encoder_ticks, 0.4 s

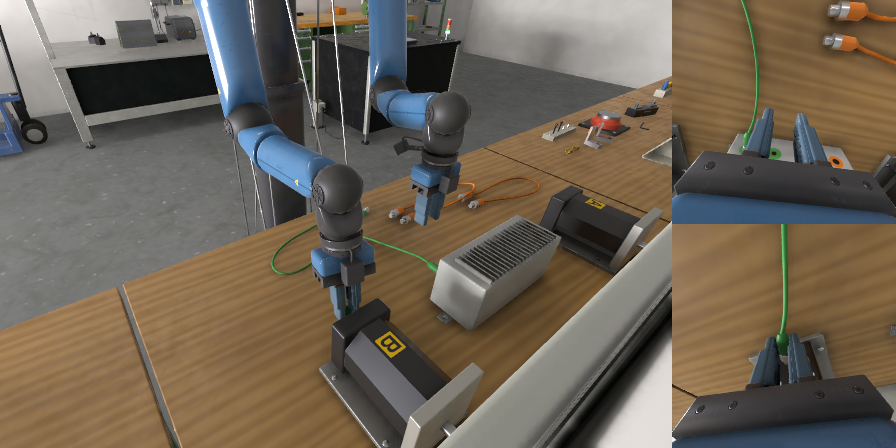R joints 1 9 88 -3 -84 11, 545 -237 55, 23 -5 -97, 21 98 0, 16. L joints -25 13 94 0 -107 24, 474 36 110, 1 0 -100, 0 100 0, 29. Torso joints 777. Base. Camera 866 -513 546, -64 49 -59, 59 80 2
2065,2152,3051,2019,1091,2172,16,1767,2195,3120,2044,833,2327,29,777,0,0,2048

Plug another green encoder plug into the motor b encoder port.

2139,2147,3079,2065,1056,1957,0,1768,2195,3118,2044,833,2326,29,777,0,0,2048
